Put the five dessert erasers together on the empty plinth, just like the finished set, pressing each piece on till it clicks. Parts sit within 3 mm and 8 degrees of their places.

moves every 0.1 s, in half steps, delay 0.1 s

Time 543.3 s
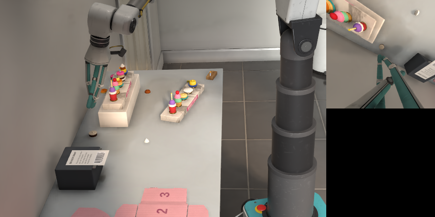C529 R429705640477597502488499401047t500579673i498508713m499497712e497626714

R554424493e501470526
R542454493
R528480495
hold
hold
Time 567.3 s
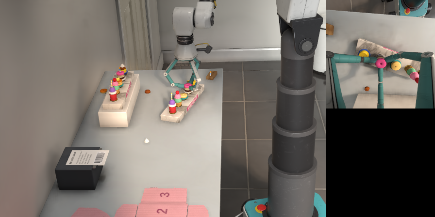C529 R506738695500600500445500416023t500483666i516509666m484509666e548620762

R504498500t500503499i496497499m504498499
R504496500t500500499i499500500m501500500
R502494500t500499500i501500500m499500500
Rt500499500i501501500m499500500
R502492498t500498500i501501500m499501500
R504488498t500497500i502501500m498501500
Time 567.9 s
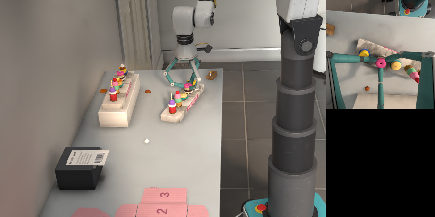C529 R506737695500600500445500416026t500481666i517510666m483510666e548620762

R504478502i502501500m497502500
R508470508500502502500t500501501i498499501m502499501
R523466532t500503501i497498501
R539468555500504500500t500504501i496498501m504498501
R558482585500504500500t500504500i496498500m504498500
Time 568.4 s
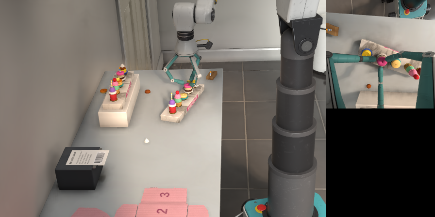C529 R508733697500600500444500417025t500481667i516509667m483510667e551613765

R568498601500506500500t500505500i496498500m504498500
R574512611500506500500t500501499i498499499m502499499
R574520613500506500500t500504498i495497497m505497497
R572522607500506500500t500501500i499499500m501499500
R564520597t500504499i496498499m504498499
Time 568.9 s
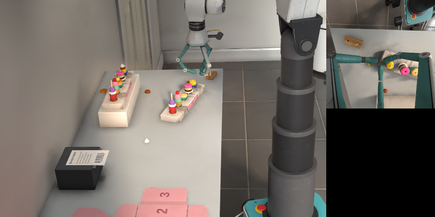C529 R521734718500600500441500419012t500487666i511506665m489506666e560596771

R553514575500504500500t500499502i502501502m499501502
R539508555
R525504532
hold
hold
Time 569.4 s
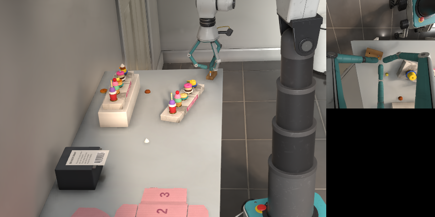C529 R529737731500600500440500420014t500486668i512507667m489507667e563589771

hold
hold
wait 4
R502516498
R504532500
R504540500
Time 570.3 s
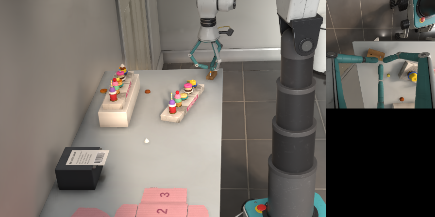C529 R530738731500600500440500420014t500486668i512507667m489507667e563589771

R504534500t500503500i498499500m502498500
R502524498t500505500i496498500m504497500
R502516498t500505500i496497500m504497500
Rt500505500i496497500m504498500
R502504498t500505500i496498500m504498500
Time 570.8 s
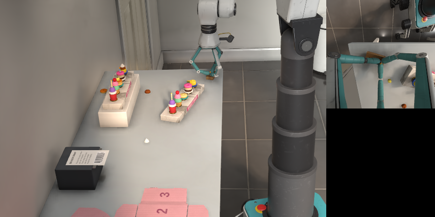C529 R530744731500600500440500420005t500491668i508504667m493504667e562595771

Rt500505500i496498500m504498500
Rt500501499i498499499m502499499
hold
hold
R502494498i499500499
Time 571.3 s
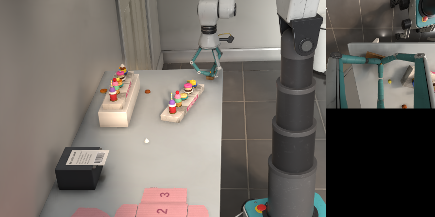C529 R530744731500600500440500420001t500494668i506503667m494503668e562596771

R502486498
R502476500
R500470498
R496466492
R490464480
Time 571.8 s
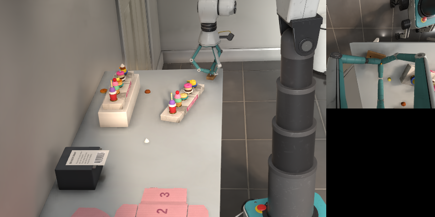C529 R530741731500600500440500420001t500494668i507504667m494503668e562593771

R477456458502498500500
R463448437500496500500
R446442413500494500500
R438440399500494500500
R432442387500494500500
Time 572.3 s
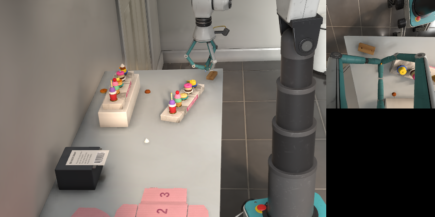C529 R523732721500600500441500419001t500494668i507504667m494503668e562592771

R430446385502494500500
R432456387500494500500
R438468397
R450486419500496500500e455564475
R467502443
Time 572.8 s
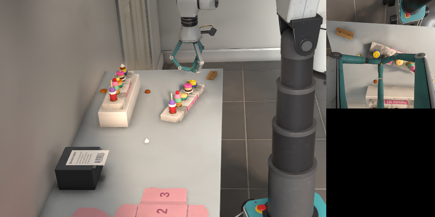C529 R509723699500600500444500417001t500494668i507504667m494503668e553609767

R481506466
R494506484
hold
hold
hold
hold
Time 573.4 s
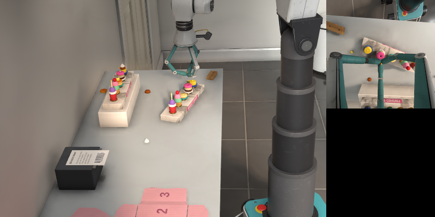C529 R506725695500600500445500417001t500494668i507504667m494503668e549613765

Ri499498499
hold
hold
R502514498
R502530498
R504538498
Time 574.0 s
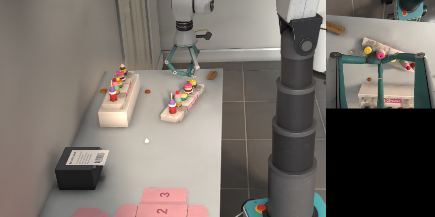C529 R506725695500600500445500417001t500494668i507503667m494503668e549613765

R502532500
R502522498
R502512498
R502508498
hold
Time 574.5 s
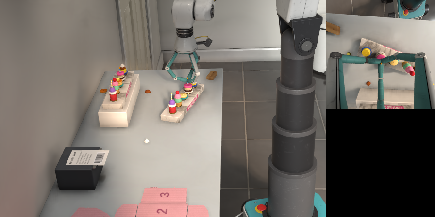C529 R506731695500600500445500417001t500494668i507503667m494503668e549617763

R502506498
hold
R502504498
hold
hold
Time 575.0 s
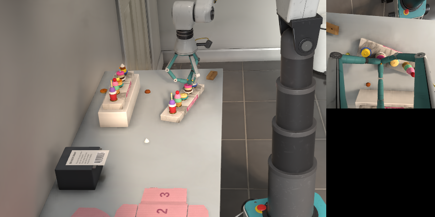C529 R506733695500600500445500417001t500494668i507503667m494503668e549618763

hold
R502504498i498500499m502499498
R502510498t500502499i497499499m503498498
R504510498
hold
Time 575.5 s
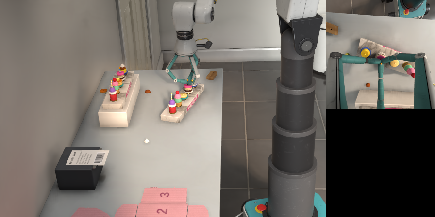C529 R506733695500600500445500417001t500494667i507503667m494503667e549618763

Rm503499499
hold
hold
hold
R502498500t500501500i499499500m501499500
R502496500t500499500i499500500m501500500
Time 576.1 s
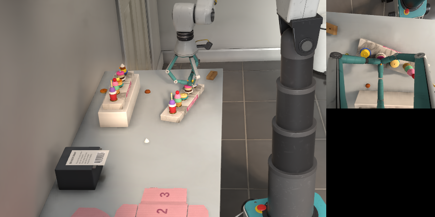C529 R506734695500600500445500417000t500494667i506503667m494503666e549619763

Ri501501500m499500500
R502496498t500498500i502501500m499501500
R502492498t500498500i502501500m498501500
R502488498t500497500i503501500m497502500
R500478498t500495500i503502500m496503500
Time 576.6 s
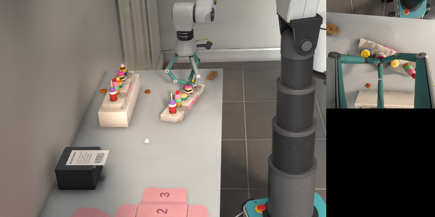C529 R506733695500600500445500417005t500491667i509504667m492504667e549618763

R498470500
R486456502
R472448507m499500501
R452456513
R440472517
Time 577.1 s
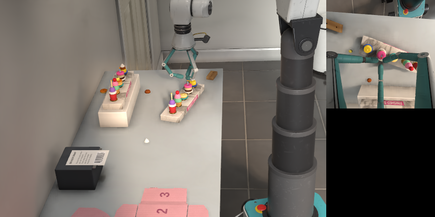C529 R502726696500600500445500417013t500487667i511506667m488507668e548614764

R442490517
R452498513
R472500507
hold
hold
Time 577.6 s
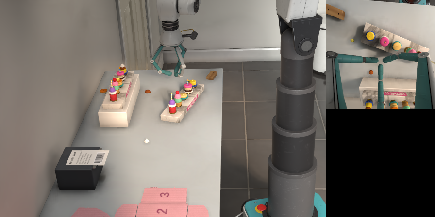C529 R494725699500600500445500417013t500487667i511506667m488506668e546615763

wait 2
Rt500504504i499500504m501500504
Rt500523515i496500519m503498519
Rt500547519i492500535m506496535
Rt500565509i486498535m511492535
Rt500565490i487498521m511493520
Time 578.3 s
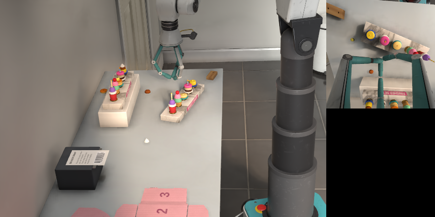C529 R493725699500600500445500417012t500511685i510508691m489506691e546615763

Ri490497506
Ri495499501m504498501
Rt500506496i498499500m503500500
Rt500504497i498498500m503500500
R502492502500498500500
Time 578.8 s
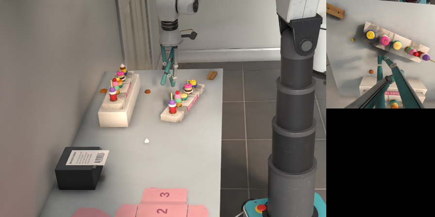C529 R493725699500600500445500417046t500577675i500509713m498498712e546615763

R500478506m503500500
R490458518500496502500m503500500
R473436535502492504500i498498500m501501500
R449428551502490506500m500502501
R421430566502488508500i497497499
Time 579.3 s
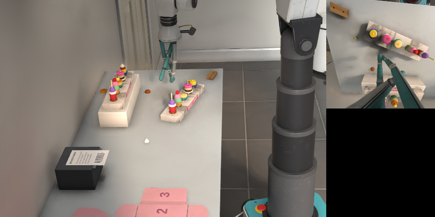C529 R491719702499600500447500415048t500579673i499508713m501496712e548609765

R399442572502488508500i497497499
R383458570502486508500m499503500
R373472565502486508500
R367484557502486508500
R361492547504486510500m500502500
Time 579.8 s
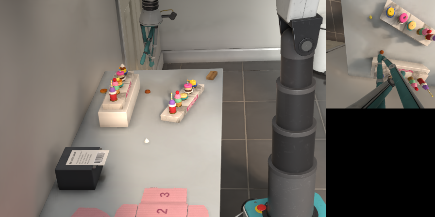C529 R472710715494600501454498411048t500579673i498508713m500497712e546606765

R359500539504488510500e437540463
R359510531504488510500e431544455
R358518523504488510500e421546446
R358528511502486510500
R362540497504486510500
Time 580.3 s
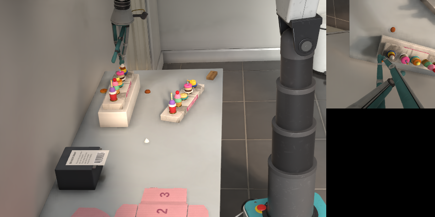C529 R443711723489599502462497407048t500579673i498508713m500496712e533615758

R384560488502488510500
R418580482504490508500
R456588485502494506500
R482576488
R496554496
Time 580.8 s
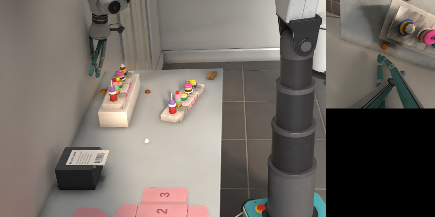C529 R421723722484599502470497405048t500579673i497508713m500496712e519626743

hold
R502512498m500503501
hold
hold
hold
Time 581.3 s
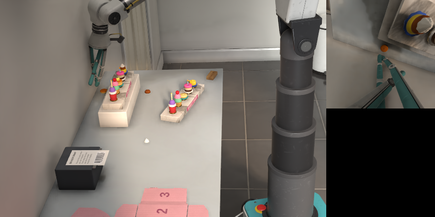C529 R420731722483599502471497404048t500579673i498508713m499497713e518629741

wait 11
R502510500
R502524500
R502530498
R504528496
R514516494500500496500
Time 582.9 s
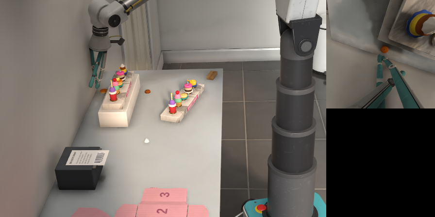C529 R420734722483599502471497405048t500579673i498508713m499497713e518630739

R524506492500500490500
R528498491500500486500
R526496491498500484500
R524496492498500484500
R520496492498500484500
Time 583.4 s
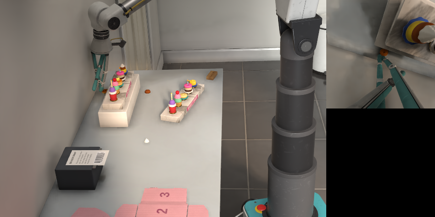C529 R424736721489599502470498405048t500579673i498508713m499497713e517631738

R516496492
hold
R502496494500502498500
R494496490500506500500
R494496476500510500500
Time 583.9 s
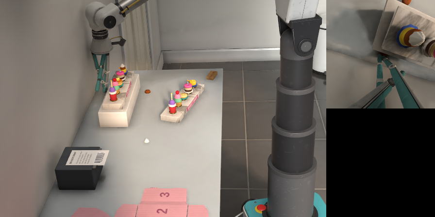C529 R427736720496600500470499405048t500579673i498508713m499497713e515631736

R499496462500512500500
R511496456500512494500
R523496460500510490500
R524496478500506494500
R520498496500504500500
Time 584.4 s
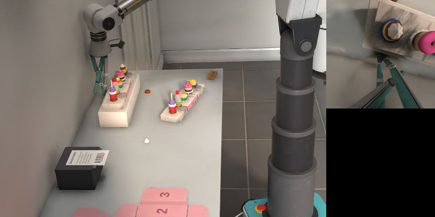C529 R427736714498600500463500407048t500579673i498508713m499497713e513632734

R514498516
R511498528
R509498534m500502500
R509498536e504490510
R511498538m501501499e504488512
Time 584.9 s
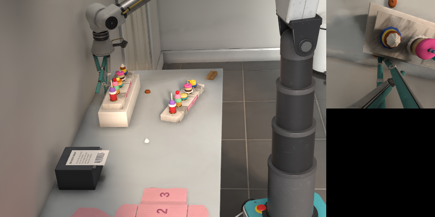C529 R429736716498600500462499408048t500579673i497510713m499499713e516632736

R513498538m502501499
R511498538
R511498538m504500499
R511498540
R511498538
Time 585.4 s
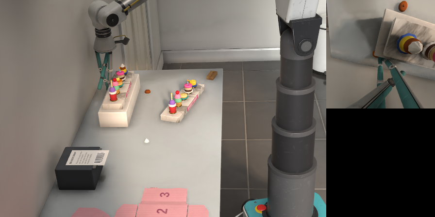C529 R431736723498600500462499408049t500579673i497511713m498500713e517630739

R508498524m505499499
R506500508
Rm507499499
R502498494i498495499
Ri497495499
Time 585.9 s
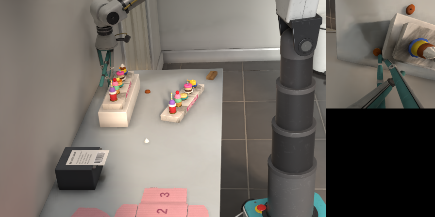C529 R432736728498600500462499408048t500579673i498509713m500497712e518629741

Ri498496499m503502500
Ri498496499m503503500
Ri498496499m502504500
Ri498495500m501504500
Rm501505500
Ri497495499
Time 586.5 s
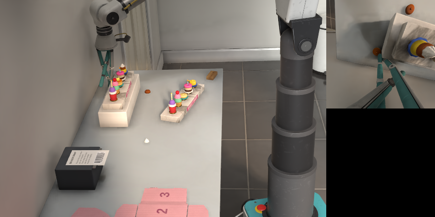C529 R432736727498600500462500408049t500579673i497508713m502496712e518629741

Ri498496499m500505501
Ri499497499m499504501
Rm499503501
Rm498504501
hold
Ri498496499
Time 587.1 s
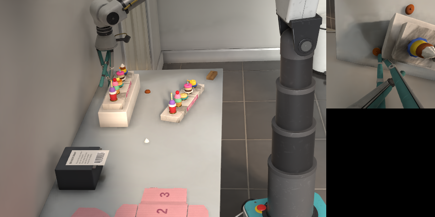C529 R432736727498600500462500408048t500579673i497509713m502496712e518629741

Ri498495499m497505501
hold
Ri498494499m497506501
Ri498493499
Rm498505501
Ri498492499m499503501
Ri498494499m499502501
R502496498i499497500
R502484500i499497500m499504500
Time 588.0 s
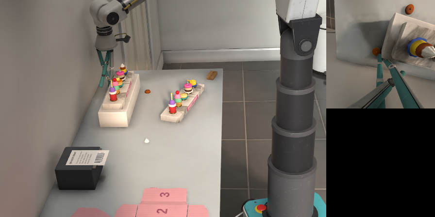C529 R432736727498600500462500408048t500579673i497508713m501496712e518629740

R504468500m498505501
R508438506500500504500i499498499m498504500
R518412512500500506500i500498500m499503501
R542396521500500510500i499497499
R569394527502500512500
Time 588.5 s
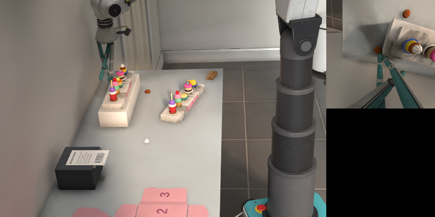C529 R433727728496600501462499408048t500579673i498509713m500497712e521626745

R598408520502500514500m500502500
R620428504502500514500m499503500
R630458477500500514500i499497500m500503500
R629486449500498514500
R613518424500498514500m500502500
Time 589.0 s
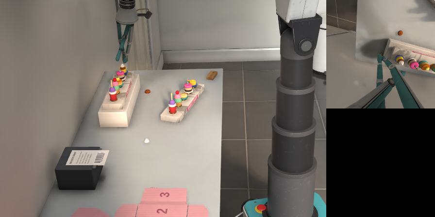C529 R452712730486599503462497408048t500579673i497508713m500496712e540611762

R590546408500498514500
R558572421500500512500
R533590445
R513582472e488542484
R506566486
